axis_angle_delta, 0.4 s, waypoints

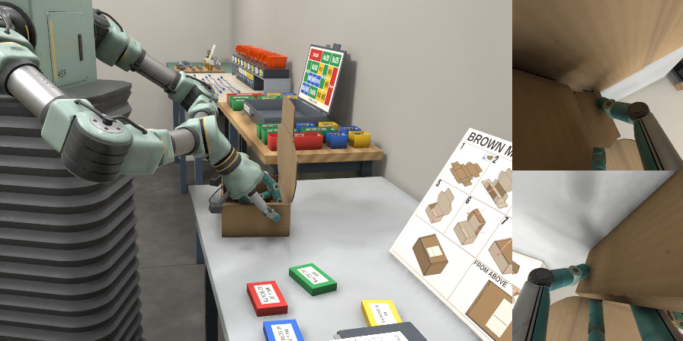R 586 -55 54, 59 26 -76, -31 95 9, 5, tips 0 -20 143, 4 1 145, -7 1 143. L 544 148 28, 76 16 -63, -19 98 2, 0, tips 0 6 145, 0 -6 143, -9 -5 147. Base. Camera 703 -1127 478, -14 95 -29, 99 15 2

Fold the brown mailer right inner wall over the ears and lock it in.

right position: 0.3 0.2 -1.2; rotation: -0.79 -0.01 -0.61 11.5; gripper: 1.1; thumb: 0.0 -0.3 0.0; index: 0.3 0.1 0.0; middle: -0.3 0.1 0.0
left position: 0.0 0.3 -1.0; rotation: 0.32 -0.93 0.19 3.1; gripper: 3.2; thumb: 0.0 -2.4 -1.7; index: -2.4 2.0 -2.4; middle: 3.3 1.9 -3.0
base: 0.0 0.0 0.0
